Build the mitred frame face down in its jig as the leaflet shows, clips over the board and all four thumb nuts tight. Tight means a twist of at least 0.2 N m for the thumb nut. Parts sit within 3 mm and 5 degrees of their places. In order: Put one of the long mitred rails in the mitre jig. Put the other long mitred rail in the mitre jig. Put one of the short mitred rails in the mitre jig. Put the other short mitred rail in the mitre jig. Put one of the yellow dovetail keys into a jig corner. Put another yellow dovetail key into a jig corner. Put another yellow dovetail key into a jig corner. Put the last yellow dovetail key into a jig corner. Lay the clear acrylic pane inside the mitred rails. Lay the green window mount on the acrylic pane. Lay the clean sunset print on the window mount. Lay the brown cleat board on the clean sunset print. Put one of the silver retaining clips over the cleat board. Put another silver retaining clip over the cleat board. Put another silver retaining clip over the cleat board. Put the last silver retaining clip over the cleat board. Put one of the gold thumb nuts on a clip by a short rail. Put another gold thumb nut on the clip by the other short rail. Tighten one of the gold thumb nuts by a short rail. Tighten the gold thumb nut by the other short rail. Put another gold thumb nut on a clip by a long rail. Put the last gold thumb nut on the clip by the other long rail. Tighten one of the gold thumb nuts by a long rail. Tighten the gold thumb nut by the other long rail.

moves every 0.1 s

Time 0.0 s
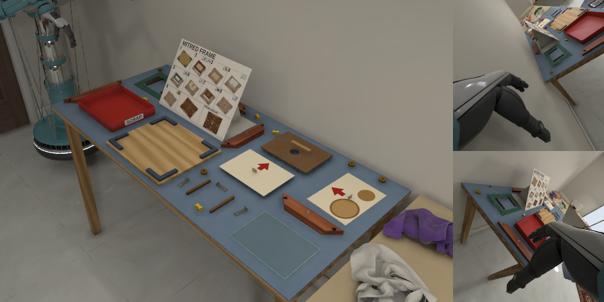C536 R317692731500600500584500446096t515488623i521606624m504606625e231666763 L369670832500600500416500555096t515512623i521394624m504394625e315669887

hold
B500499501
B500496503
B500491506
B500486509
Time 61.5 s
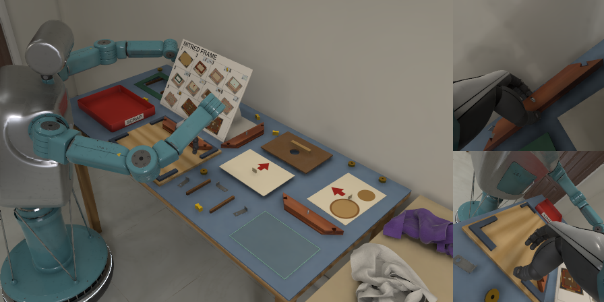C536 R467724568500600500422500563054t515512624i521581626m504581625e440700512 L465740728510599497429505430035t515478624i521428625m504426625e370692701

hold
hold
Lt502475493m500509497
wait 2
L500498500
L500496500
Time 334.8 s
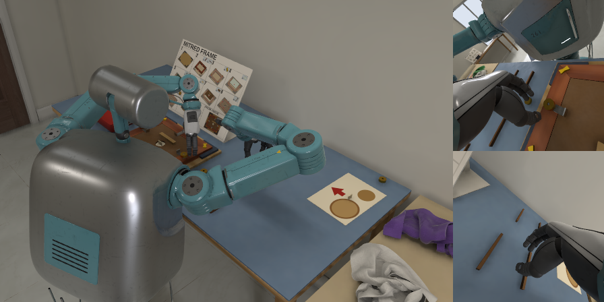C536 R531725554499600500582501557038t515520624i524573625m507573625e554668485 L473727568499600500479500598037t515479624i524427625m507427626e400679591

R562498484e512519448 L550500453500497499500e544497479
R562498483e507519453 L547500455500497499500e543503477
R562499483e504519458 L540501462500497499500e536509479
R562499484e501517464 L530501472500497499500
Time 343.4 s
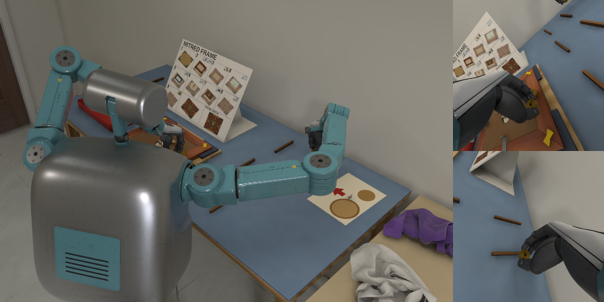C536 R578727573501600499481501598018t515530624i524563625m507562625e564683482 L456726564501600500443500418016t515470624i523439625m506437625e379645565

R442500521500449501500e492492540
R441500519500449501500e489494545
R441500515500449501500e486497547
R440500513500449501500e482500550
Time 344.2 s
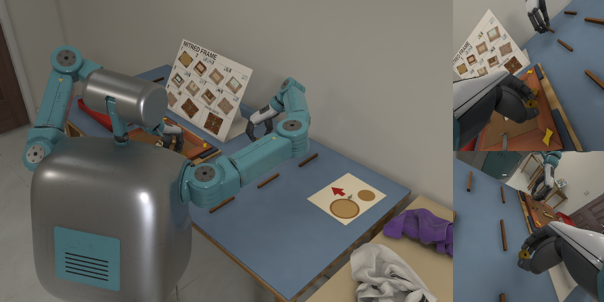C536 R529726585500600500400500492018t515530624i524563625m507562625e548680521 L455726564500600500444500417016t515470624i523439625m507437625e380645565

R440500510500450500500e451499551
R441500509500450500500e445500548
R447499508500456500500e446500539
R457501506500464500500e452500529
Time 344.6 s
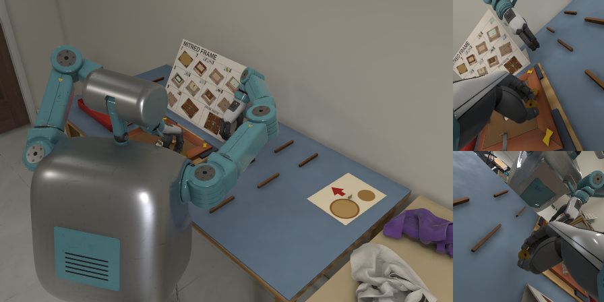C536 R505726589500600500429500430018t515530624i524563625m507562625e527680540 L455726564500600500444500417016t515470624i523440625m507437625e380645565

R474500504500478500500
hold
R499500500
hold
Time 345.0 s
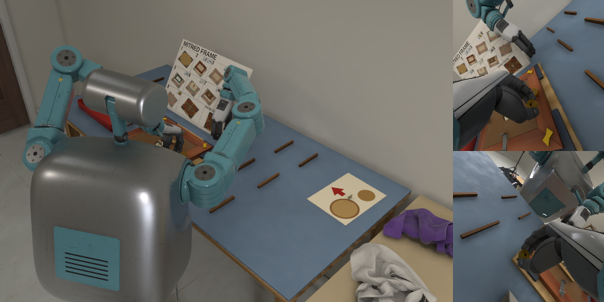C536 R498726590500600500444500417018t515530624i524563625m507562625e519680544 L456726564500600500444500417016t515470624i523440625m507437625e380645565

hold
B501501503
B504505515
B509511533
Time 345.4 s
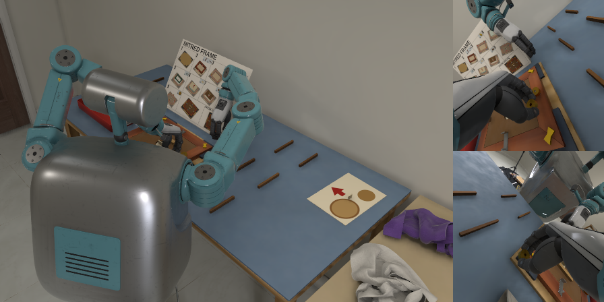C536 R496726592500600500445500416018t515530624i524563625m507562625e517680547 L453726565500600501445500416016t515470624i523440625m507437625e377645565

B512517549
B514519556
B513518553
B511514541
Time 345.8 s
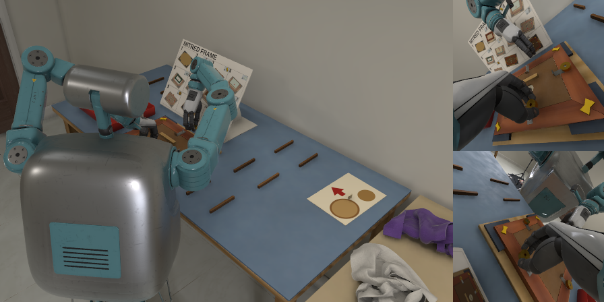C536 R467726609500600500459500409018t515530624i524563625m507562625e496680568 L429726576500600500459500409016t515470624i523440625m507437625e355645564

B506508523
hold
hold
hold
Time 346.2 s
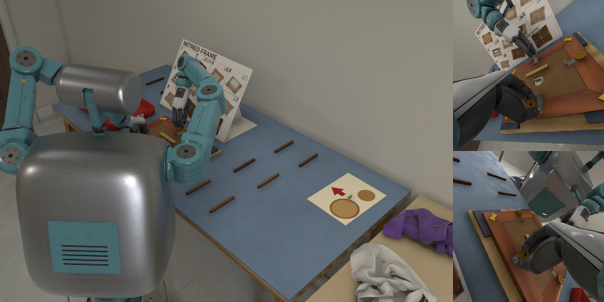C536 R460726612500600500463500407018t515530624i524563625m507562625e490680572 L423726578500600500462500407016t515470624i523440625m507437625e349645563

hold
Li500505499m499510496
hold
hold
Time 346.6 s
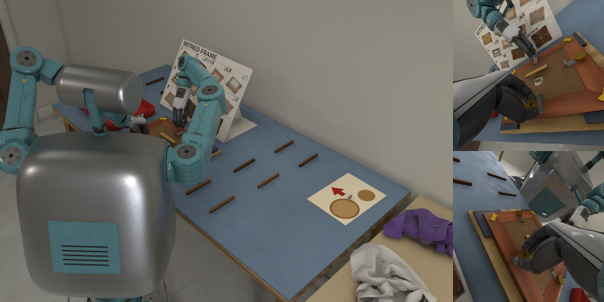C536 R460726612500600500463500407018t515530624i524563625m507562625e490680572 L423726578500600500462500407016t515470624i524440625m506437625e349645563

R499504500 L500504500
R499507501m499492497 L499507500
L499506500
hold
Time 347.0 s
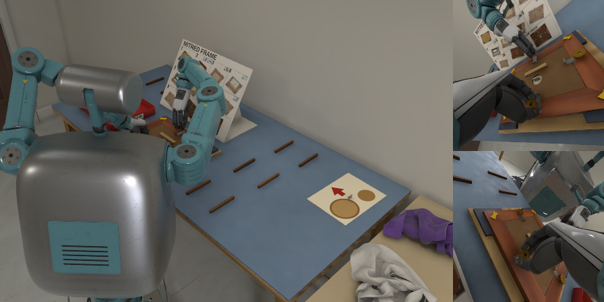C536 R459728613500600500463500407017t515530624i524563625m506562625e489681572 L423728578500600500463500407016t515470624i524440625m506437625e349646564

R500500500
hold
hold
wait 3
R500503499 L501502499
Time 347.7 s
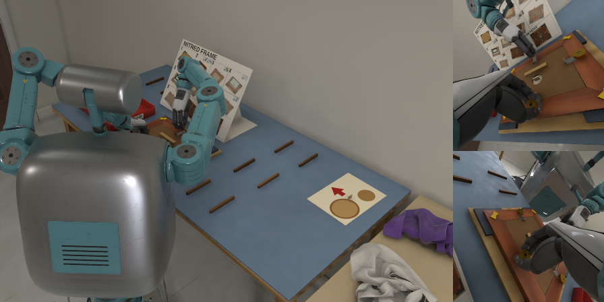C536 R459728613500600500463500407017t515530624i524563625m506562625e489681572 L423728578500600500463500407016t515470624i524440625m506437625e350646564

R500505499 L501504499499499500500
R500506500 L501505499
R500504500 L500504500500500500500
R500504500 L500503500
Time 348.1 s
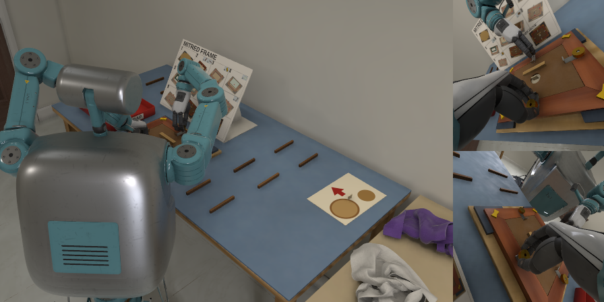C536 R459730612500600500463500407017t515530624i524563625m506562625e490682572 L423730578500600500463500407016t515470624i524440625m506437625e350647565

R500503500 L500503500
R500503500 L500504500
R500502500 L500504500
hold
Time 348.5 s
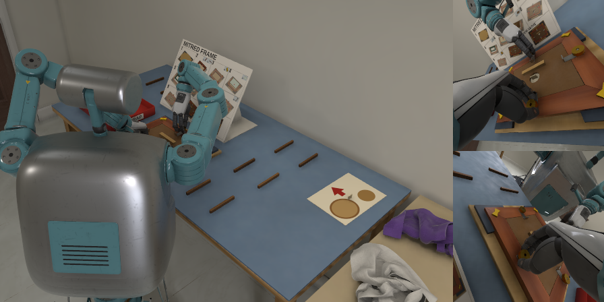C536 R459732612500600500463500407017t515530624i524563625m506562625e490683573 L423731578500600500463500407016t515470624i524440625m506437625e351647565

hold
R500500500
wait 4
L501500499
hold
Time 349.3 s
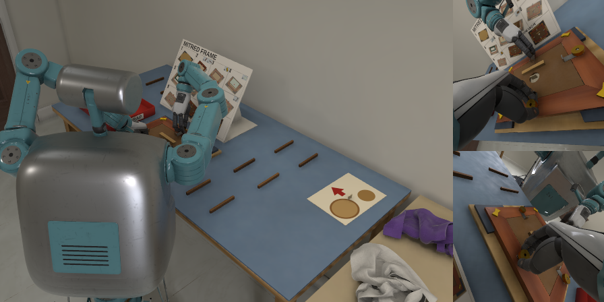C536 R459732612500600500463500407017t515530624i524563625m506561625e490683573 L424732578500600500463500407016t515470624i524440625m506437625e351648565

hold
hold
R500501500t500514496m500493497 L501501499t501487497
R500502500501504500500t500512496i498494498m500494497 L501502499500504500500t501488497m500509496
R500502500501522500500t499512497 L501502499500522500500t501489497i499503499e482504501
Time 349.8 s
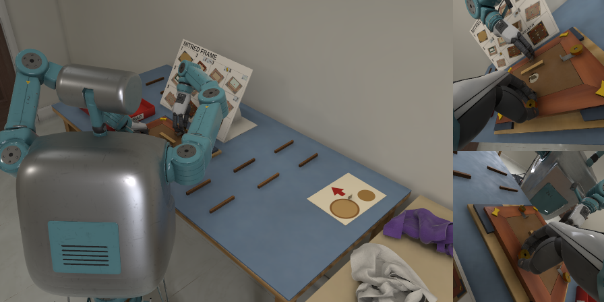C536 R459732613500600501458501409017t515530624i524563625m506561625e491683572 L424732578500600500458500409016t514470624i524440625m506437625e351648566

R500501500500541500500t500511497i499494499 L500502498499542500500
R501501501500545500500i499495499m500495498e545497483 L499501498499546500500t502489497m500508497e465508499
R501500501500540501500 L499502498499540500500i499502499e478498495
R501500501500536501500 L499502498500536500500t501490497e492493493
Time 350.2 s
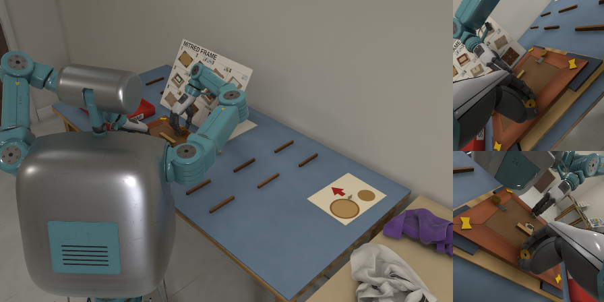C536 R460732612501600501414501449018t514529624i524563625m507562625e507682566 L423732578499600500414499449016t515470624i524440625m506437625e339649565

R501501501500533501500t501510498 L499501499500533499500
R501500501500530501500 L500501499499530499500e486521509
R502500501500529501500 L500501499499529500500e479545519
R502501501500529500500 L500501499499529500500e478555520
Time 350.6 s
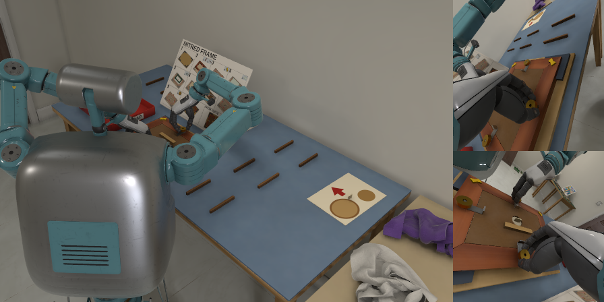C536 R460732613500600500400500490018t514530624i524563625m507562625e519680559 L423732578500600500401500490017t515471624i523440625m506438625e333657567

R502501501500535500500 L499501499500534500500e487567520
R502501501500542500500 L499500500500543500500e501570519
R503501500500545500500e518477477 L499500500499546500500
R503501500501542500500e508469482 L499500500499543499500i500502500m500506498
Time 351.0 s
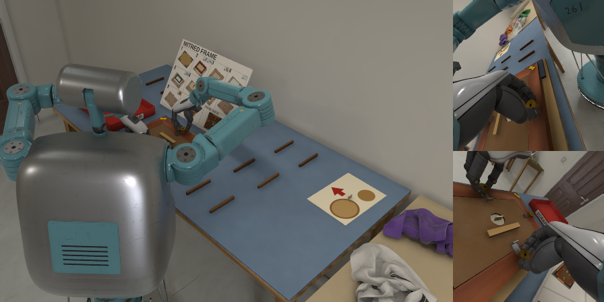C536 R460732612500600500412501547018t515530624i524563626m507562625e527674551 L423732578500600500411500546017t516471624i524440625m506438625e333681575

R503501500501538500500 L499500500499539500500
R502500500500537500500 L499501500500537500500m500506497
R502501500500536500500e492476496 L500501501500536500500t499489497
R502501499500535499500e495490500 L500500501500536500500
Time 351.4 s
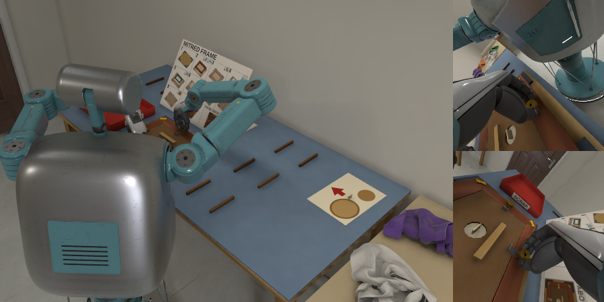C536 R460732612500600500446500584018t515530624i524563626m507562625e526662547 L422732578501600499447501585017t516471624i524440625m507438625e344687578

R503501500500532499500t500507499i499496499m500496499e498503504 L500500501500532501500t499493498i499501499m500505498
R502500500500521500500t500502500i500499500m500499500 L501499500501520501500t500498500i500501500m500502500
R502499500501505500500t500499500i500501500m500501500 L501499500501504501500t500501500i500499500m500499500
R501499500500485499500t500498500i500501500m500501500 L501498500501484501500t500501500i500499500
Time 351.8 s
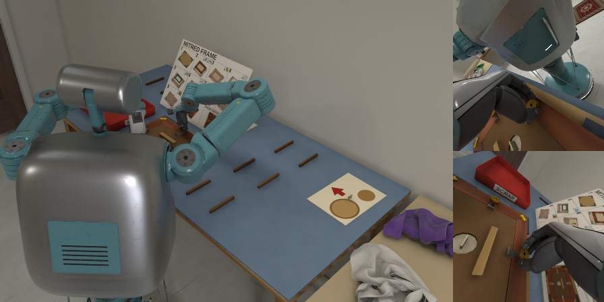C536 R460732612500600500465500593020t515529625i524565626m507563625e525663548 L423732578500600499464501593019t517473624i524439625m507437625e353688578

R499498500500469499500t500498500i500502500m500502500 L502497501500469501500t499501500i500498500m500498500e473494498
R498498500500462500500t500497500i500501500m500502500e511521499 L502497501500462500500t499502500i500497500m500497500
R499498500500460501500i500501499m500503499e510535504 L501498500500461500500
R500500500500460500500e506544509 L500500500500460500500t500502500i500498500
